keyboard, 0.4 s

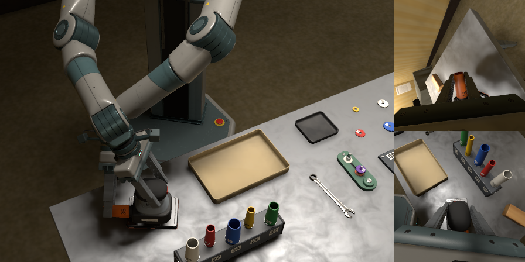R -77 1126 767, 40 91 -10, -24 0 -97, 65. L -214 1204 752, -4 68 -74, 0 74 68, 30. Camera 1240, 2 75 66, 100 -2 0

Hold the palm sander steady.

R> q5 x10 L> d2 f4 w14 e4 l2 x29
